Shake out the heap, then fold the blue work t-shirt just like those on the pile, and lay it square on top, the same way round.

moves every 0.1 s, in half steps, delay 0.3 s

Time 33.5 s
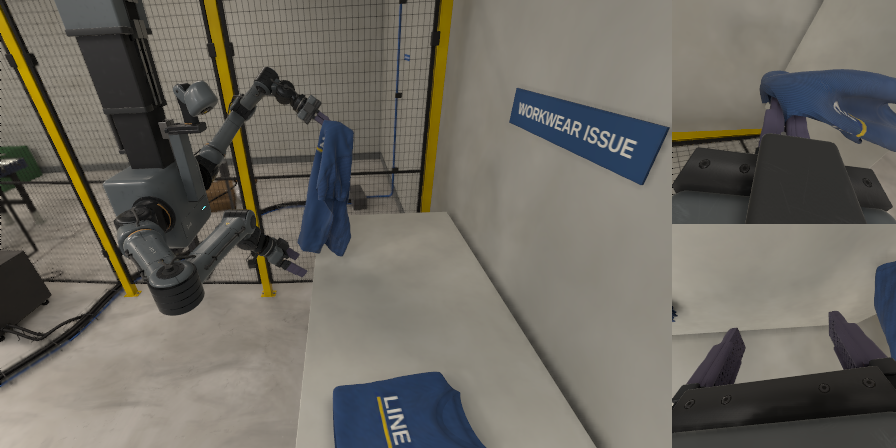C530 R459670477566571524466500594094e405615387 L491572570580558485441574468007e390561630

hold
L500500500
L494502498
L463504487500502504500
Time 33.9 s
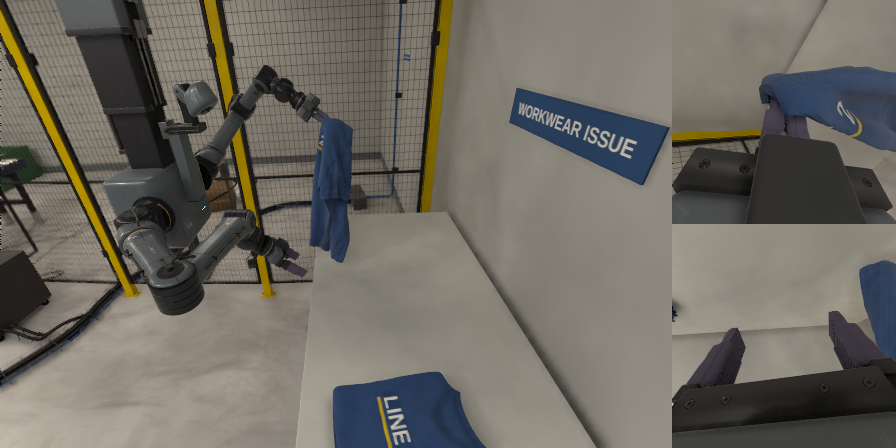C530 R459670477566571524466500594094e405614387 L491571570581557485441574467007e390561630

L430504474499506508500
L413504469499506510500e465484509
L411506469499506510500e454478506
L413506469499506510500e462484505
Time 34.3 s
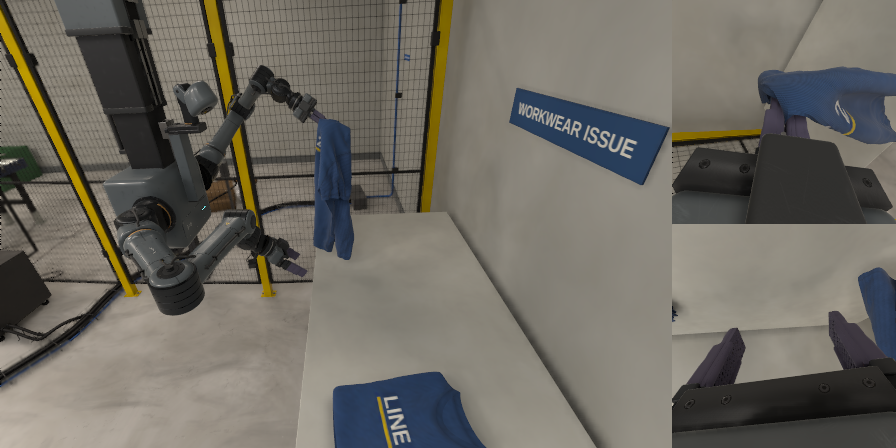C530 R459670477566571524466500594094e405614387 L483572567579559483439572468007e388561631

L413506469499506510500e472490504
L413506469499506510500e476492504
L413506469499508512500e478492502
L413506469499508512500e478490500
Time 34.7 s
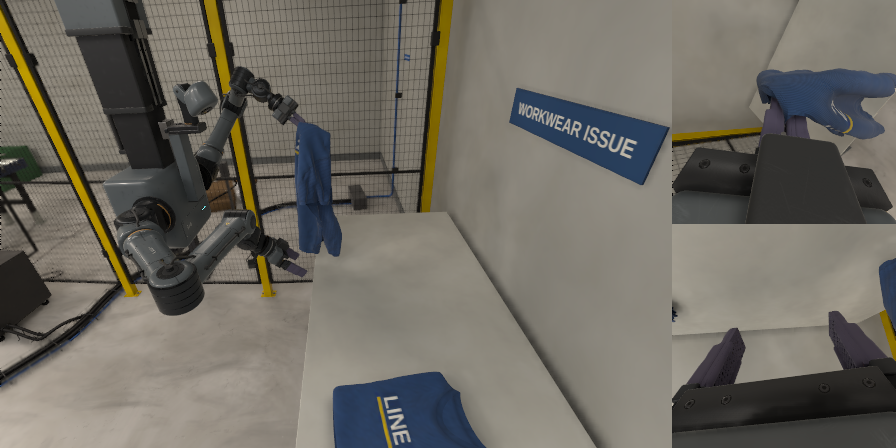C530 R459670477566571524466500594094e405614387 L463573559574564480433568470007e379557632

L419522470499506510500
L452604482
L486684495e525562542
L498668498e525554534
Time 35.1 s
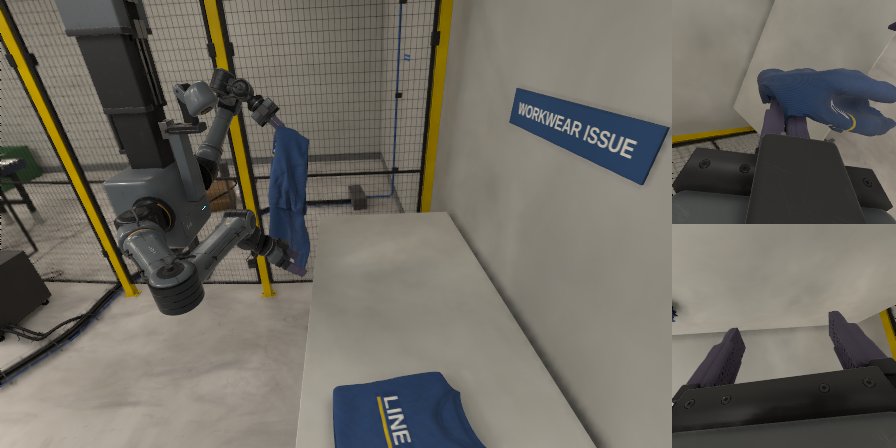C530 R459670477566571524466500594094e405614387 L444576552568570476426562473007e375556633

L498608498
L500558500e537534507
L502524502e534530503
L502504500e516512501
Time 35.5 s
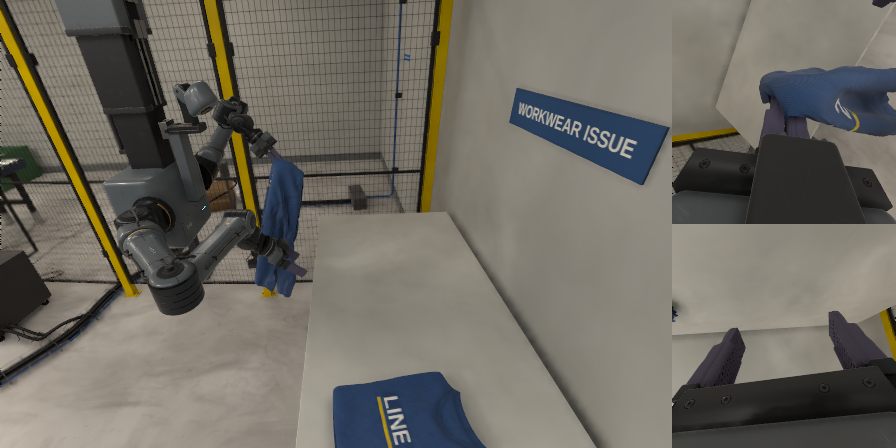C530 R459670477566571524466500594094e405614387 L442609551567570475426562474007e380566640

hold
hold
hold
hold
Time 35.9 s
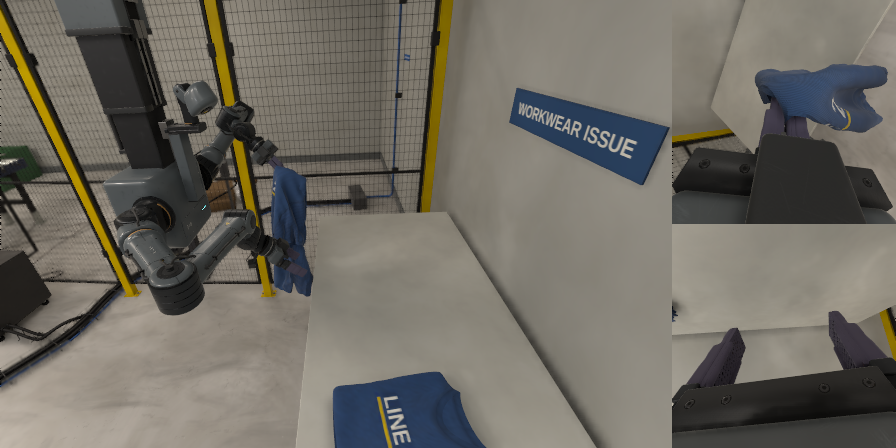C530 R459670477566571524466500594094e405614387 L442612552567570475426561474007e385570640

hold
hold
hold
hold
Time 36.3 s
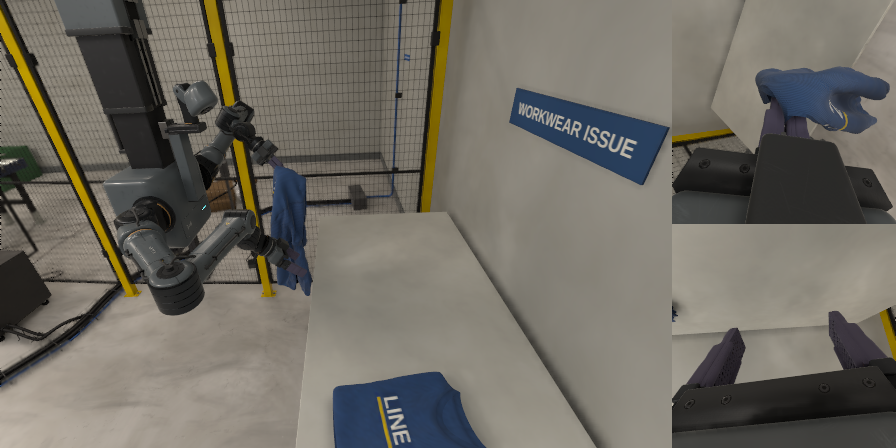C530 R459670477566571524466500594094e405614387 L442612552567570475426561474007e385570640

hold
hold
hold
hold
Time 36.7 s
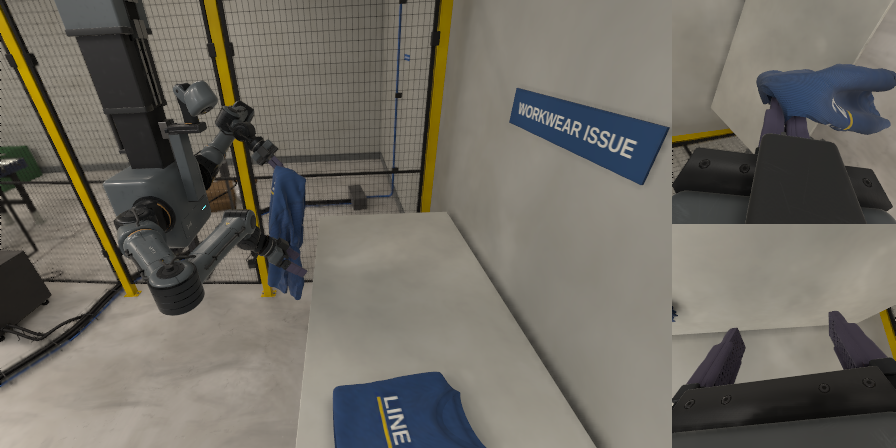C530 R459670477566571524466500594094e405614387 L442612552567570475426561474007e385570640

hold
hold
hold
hold
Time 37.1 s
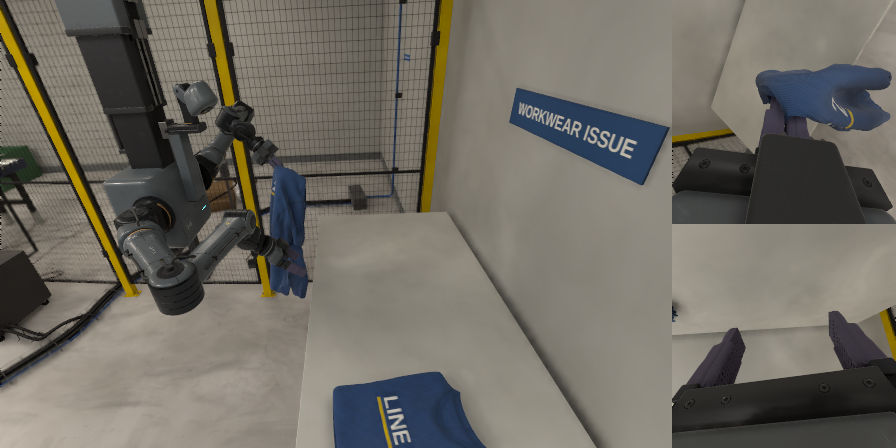C530 R459670477566571524466500594094e405614387 L442612552567570475426561474007e385570640

hold
hold
hold
hold
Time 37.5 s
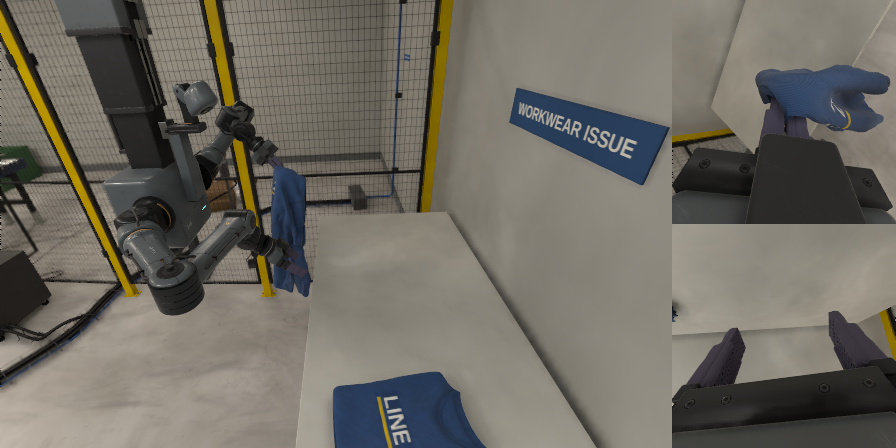C530 R459670477566571524466500594094e405614387 L442612552567570475426562474007e385570640

hold
hold
hold
hold
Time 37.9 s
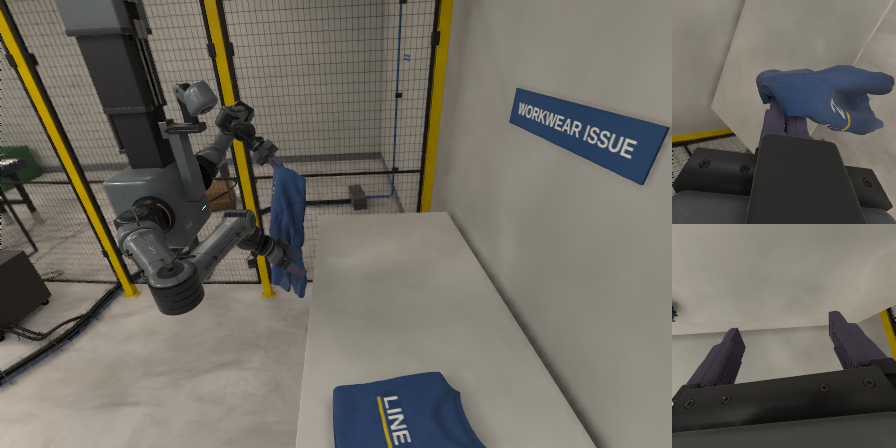C530 R459670477566571524466500594094e405614387 L442612552567570475426561474007e385570640

hold
hold
hold
hold
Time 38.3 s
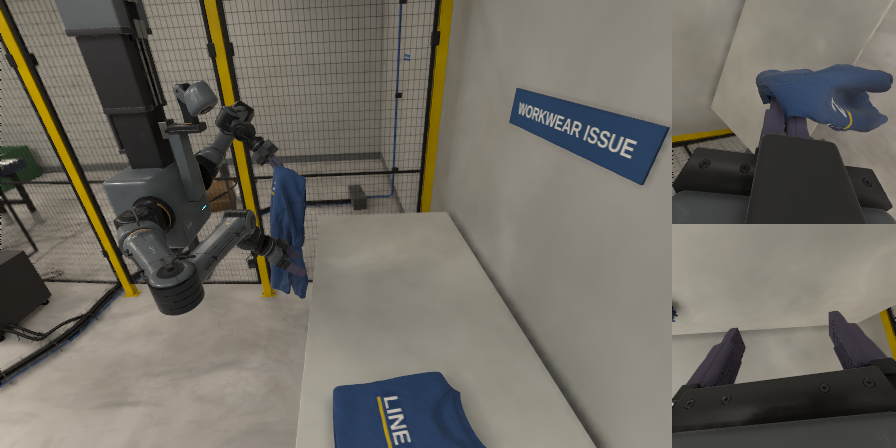C530 R459670477566571524466500594094e405614387 L442612552567570475426561474007e385570640

hold
hold
hold
hold
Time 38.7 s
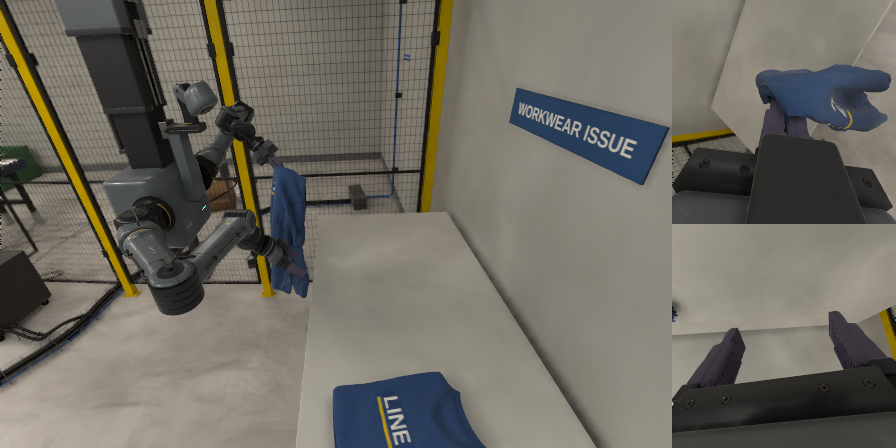C530 R459670477566571524466500594094e405614387 L442612552567570475426561474007e385570640

hold
hold
hold
hold
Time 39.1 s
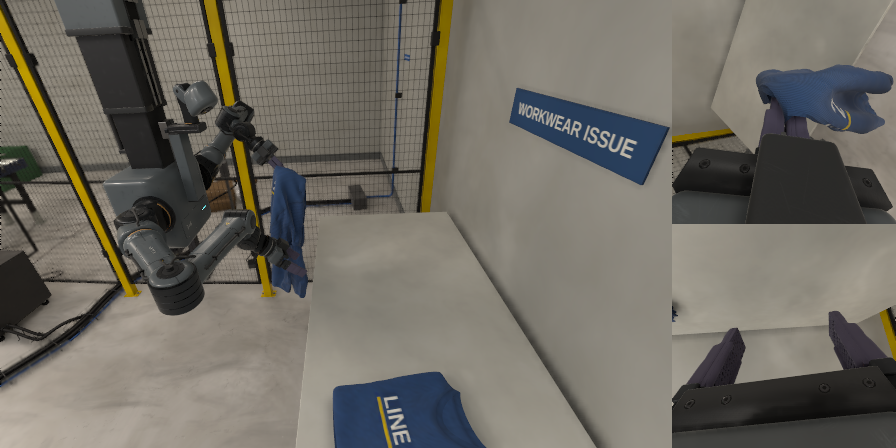C530 R459670477566571524466500594094e405614387 L442612552567570475426561474007e385570640

hold
hold
hold
hold
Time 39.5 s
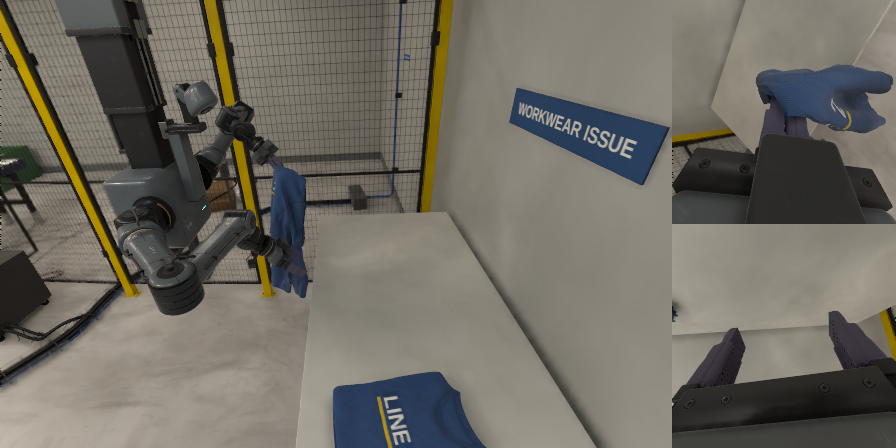C530 R459670477566571524466500594094e405614387 L442612552567570475426561474007e385570640

hold
R497492512506488496497 L500500500500514500500
R492484523511476493500 L500498498500528500500
R488482525513472493500 L498498498500532502500
R490480525513470493490 L498500498500532502500
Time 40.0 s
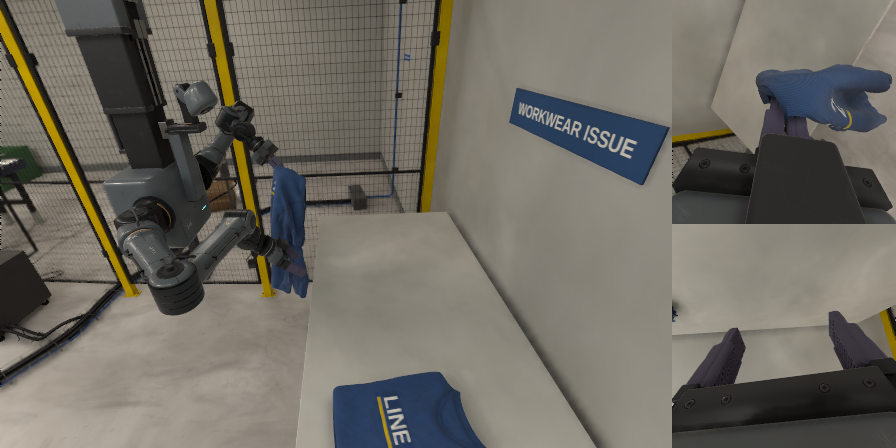C530 R459670478566571525465499594094e403615386 L442612551566570475425562475007e384572642

R492480527513470493500 L500500498498532500500
R490480525515472493497 L500500498498532500500
R490480525515472491500 L498500500500532500500
R490480525513472491497 L498498500500532500500
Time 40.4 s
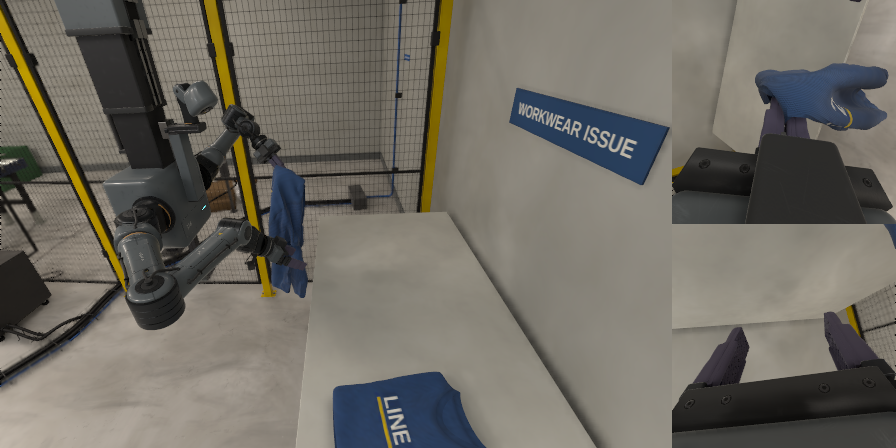C530 R457666483562564545446493584084e393619378 L442612551558571459421561494007e380582648

R488480525513472493500 L498498500500532500500
R488480523513472493496 L498500500500532500500
R488480523513472493500 L496500498500532500500
R488480523515472493497 L498500500500532500500
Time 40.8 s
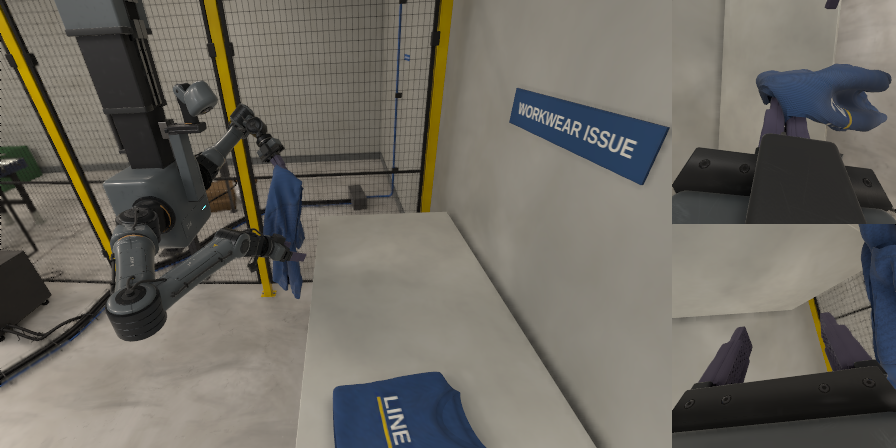C530 R454661489554555564429489569078e386621375 L442612551546571446422561513007e378588652

R488480523513472493500 L498500500500532500500e498504502
R488480521513470493496e504496502 L496500502500532500500
R488480521513472493500e506496502 L496498502500532500500
R488480521513472493497e513506507 L496500500500532502500
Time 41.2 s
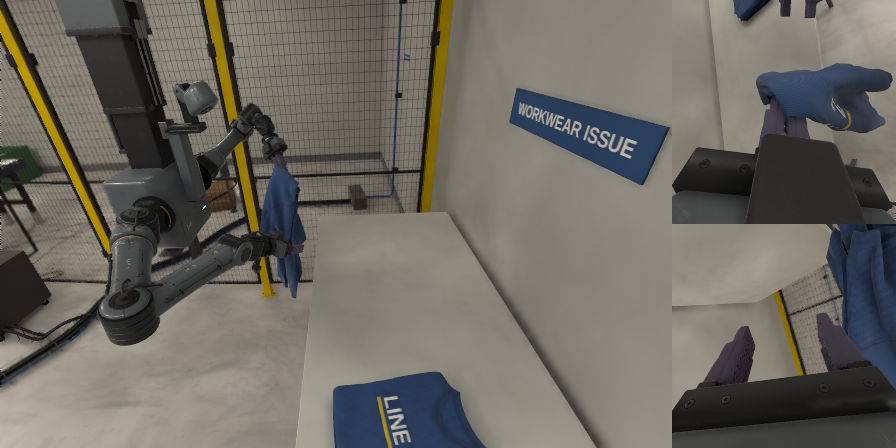C530 R451657494541544580415486551071e384622374 L441612551531571437428561532007e378591652

R486482523513472493500 L496498500500532500500
R486480521513472493497 L498498502500532500500
R486480521513472493500 L496500504500530502500
R486480519513472493496 L496500504500530500500
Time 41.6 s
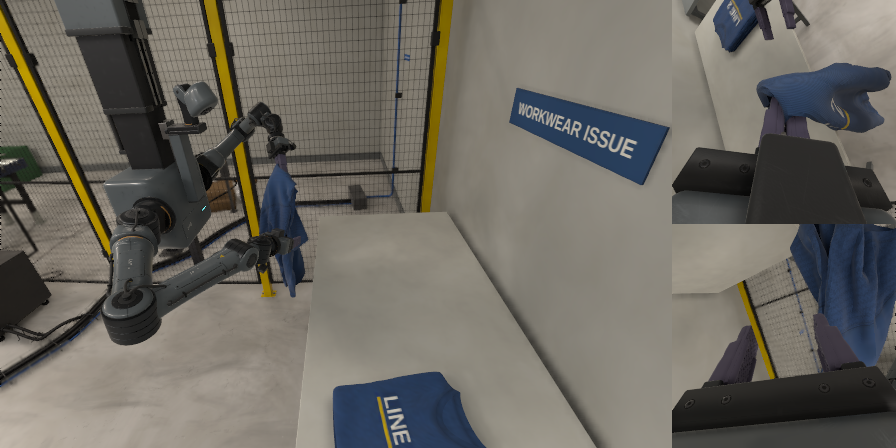C530 R449652499524534591405487529064e386622375 L440612551515571431438561549007e380590651

R486480519513472493500 L496500504500532500500
R486480519513472493497 L496498504500532500500
R486482519513472493500 L498500504500532500500
R486482519513472493496 L498500504500532500500
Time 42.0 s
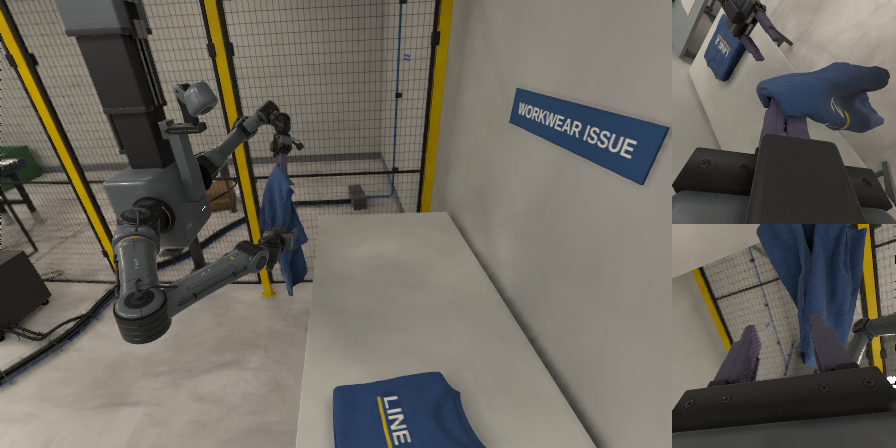C530 R445648503505523597401491507057e391624378 L439612552498571429452561563007e385588649

R485480517513472493500 L496500504500532500500
R487482517511474493500 L496498504500530500500
R493490511508484495500 L498498502500518502500
Le500486494
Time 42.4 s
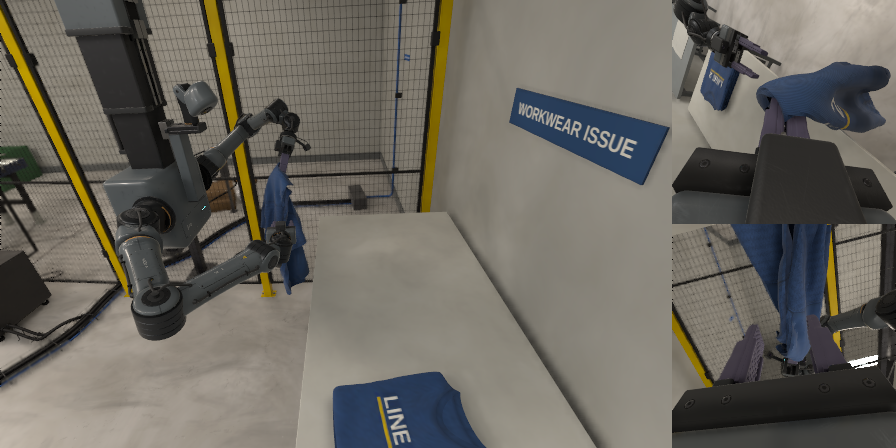C530 R442644508484513598401497484050e398626383 L439612553480571432469561573007e391583644

hold
R498500500
hold
hold
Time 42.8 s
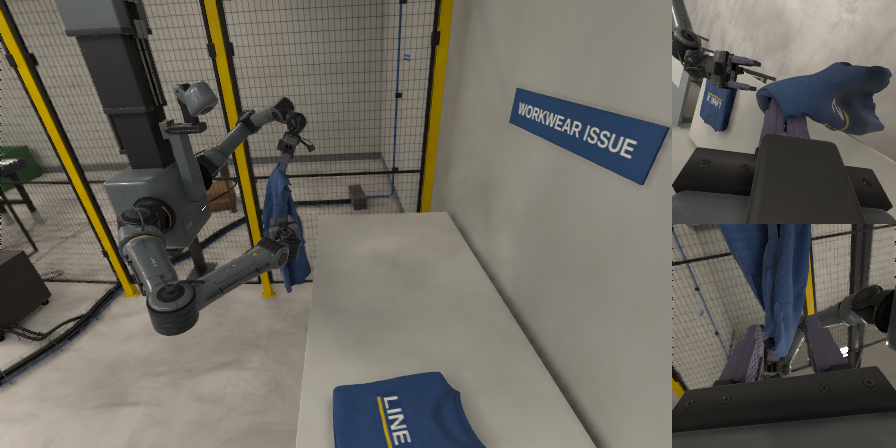C530 R440642509475509596403501475050e401627385 L438612553472570435477561576007e392580641

hold
hold
hold
hold
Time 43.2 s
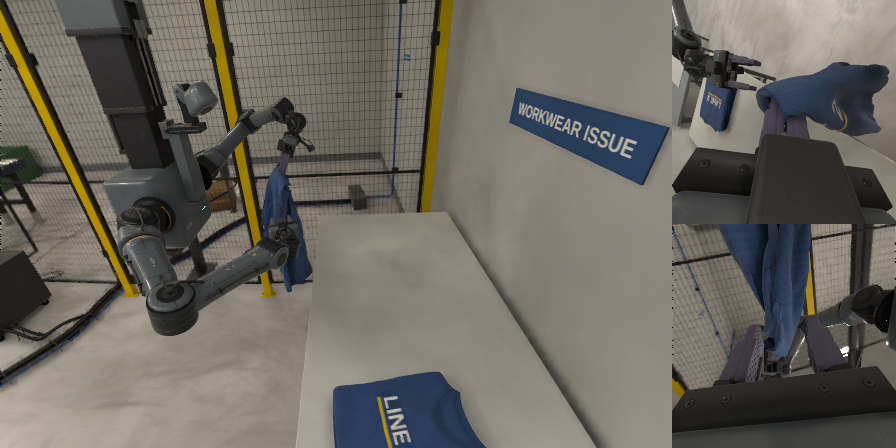C530 R440642509475509596403501475050e401627385 L438612553472570435477561576007e392580641

hold
hold
hold
hold
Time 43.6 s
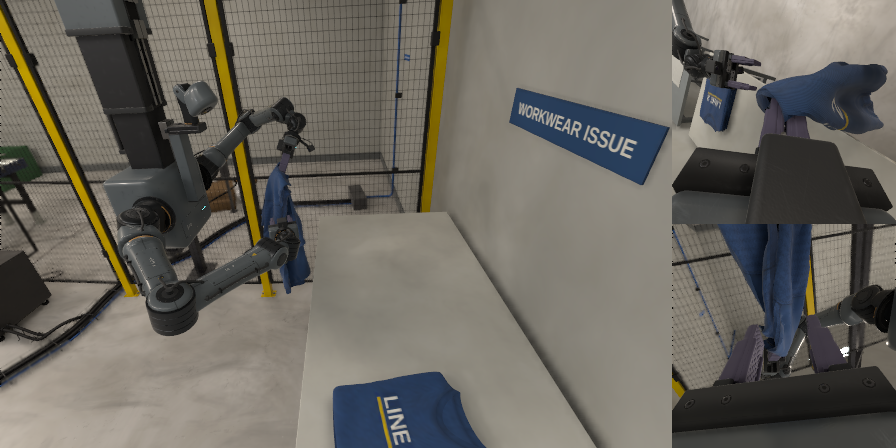C530 R440642509475509596403501475050e401627385 L438612553472570435477561576007e392580641

hold
hold
hold
hold
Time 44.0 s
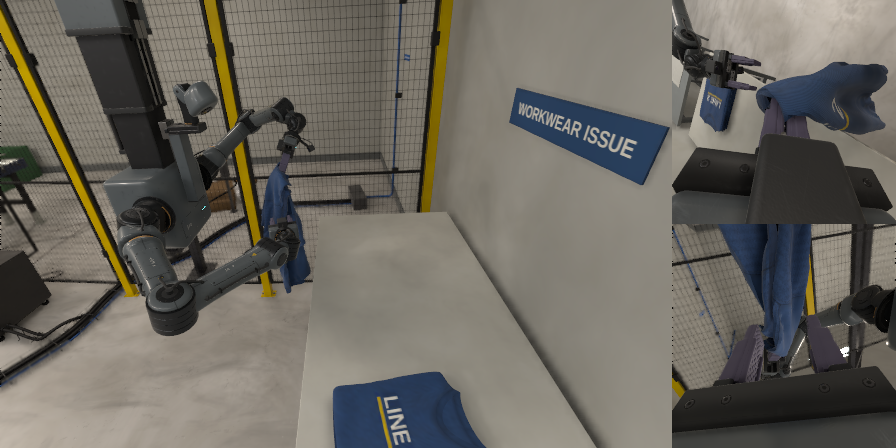C530 R440642509475509596403501475050e401627385 L438612553472570435477561576007e392580641

hold
hold
hold
hold
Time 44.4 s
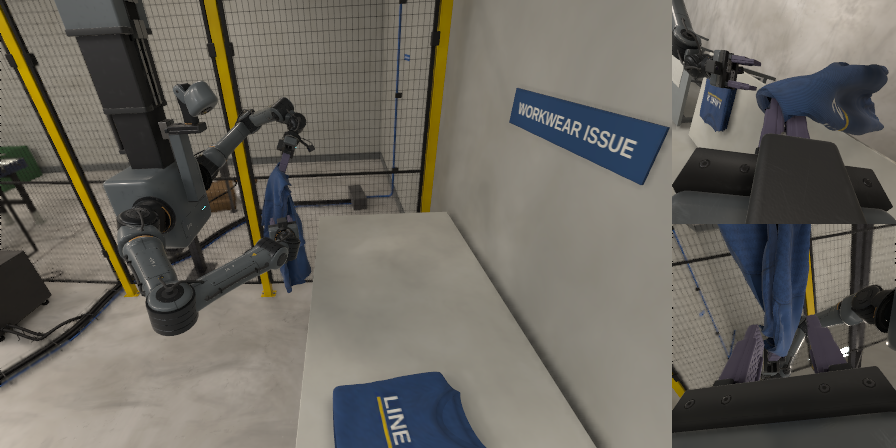C530 R440642509475509596403501475050e401627385 L438612553472570435477561576007e392580641

hold
hold
hold
hold
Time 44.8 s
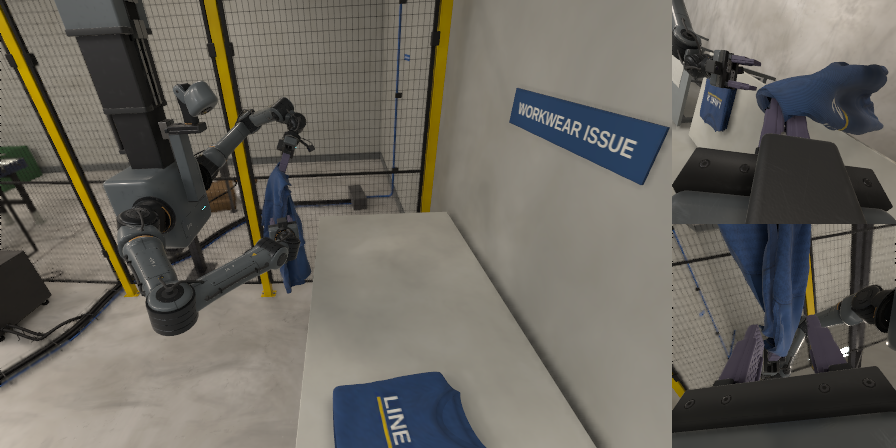C530 R440642509475509596403501475050e401627385 L438612553472570435477561576007e392580641

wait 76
R500500504500500500497
R494500529
R488498555e530502524
R485496567500500500497
R485498565500500500493
R485498563
R485498563
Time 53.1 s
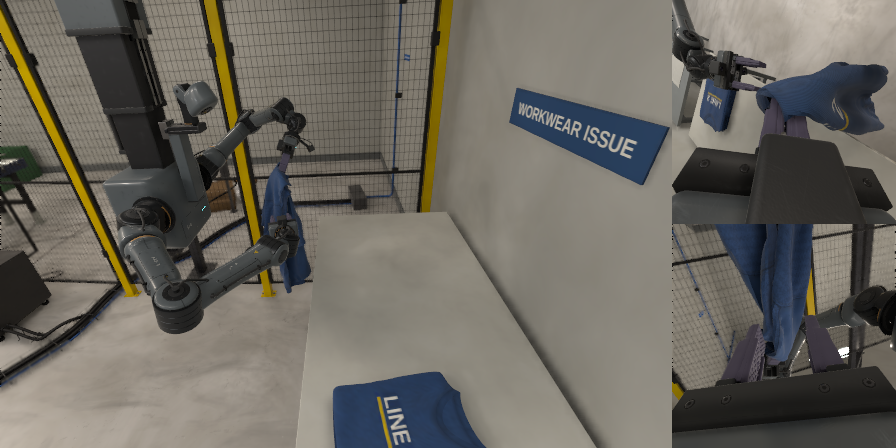C530 R438641518475509596403500474044e406628389 L438612553472570435477561576007e392580641

R488500555
R489502543
R491504537
R491504537
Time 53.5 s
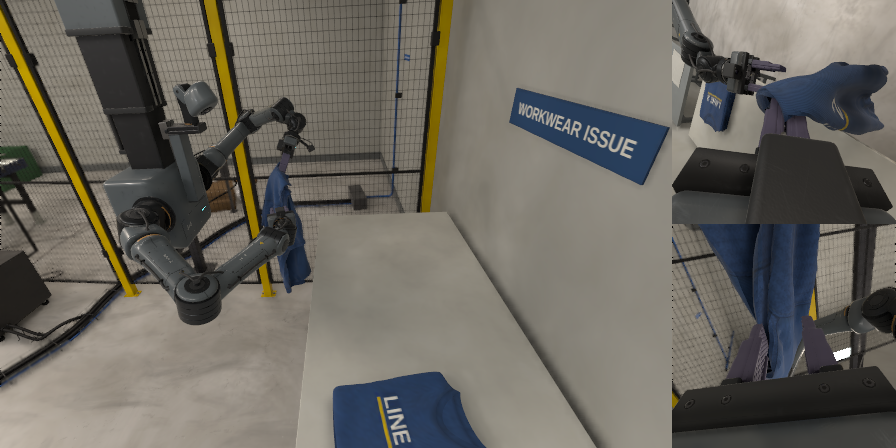C530 R435641532474509596403500474040e413631397 L438612553472570435477561576007e392580641

R491504539e520502528
R491502537
R494500521
R498502506
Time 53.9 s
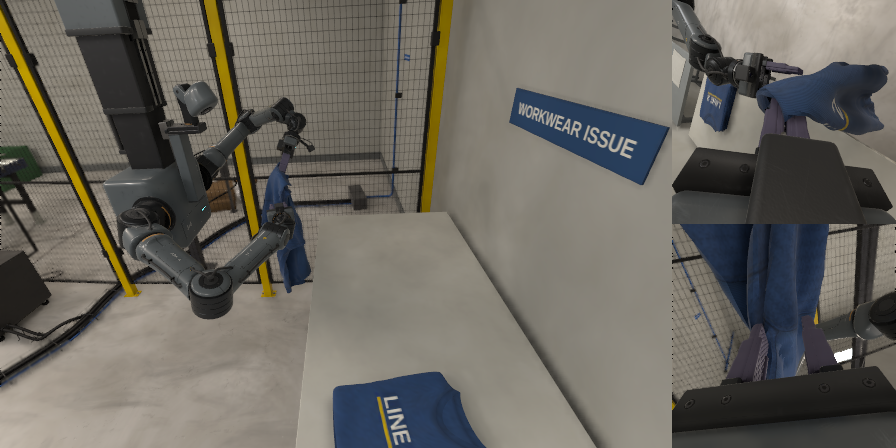C530 R433642541475509596403500474040e417632403 L438612553472570435477561576007e392580641

hold
hold
hold
R500500498500500500460
